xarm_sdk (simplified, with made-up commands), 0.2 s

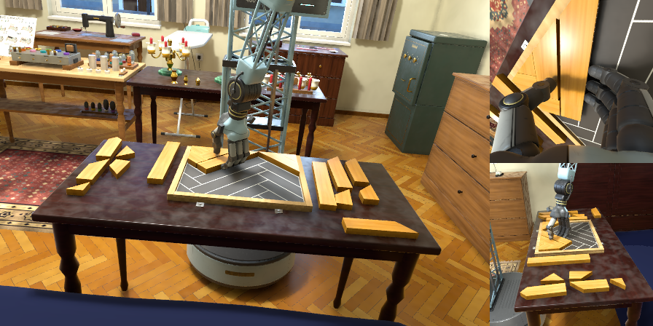R 441 -101 49, -21 -19 -96, 67 69 -29, 56, tips 0 -41 176, 30 39 178, 0 39 178, -30 39 178. Camera 1653 -26 612, -90 0 -43, -4 100 8
arm.set_servo_cartesian([441.2, -100.9, 49.1, -163.4, -0.8, 135.6])
arm.set_gripper_position(312)
arm.move_thumb(0.0, -40.7, 176.0)
arm.move_index(30.3, 38.6, 177.9)
arm.move_middle(0.0, 38.6, 178.3)
arm.move_ring(-30.3, 38.6, 177.7)

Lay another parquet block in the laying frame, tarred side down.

arm.set_servo_cartesian([437.4, -106.7, 50.1, -163.3, -0.9, 135.6])
arm.set_gripper_position(317)
arm.move_thumb(0.0, -40.7, 176.2)
arm.move_index(30.3, 38.4, 178.0)
arm.move_middle(0.0, 38.2, 178.3)
arm.move_ring(-30.3, 38.1, 177.8)
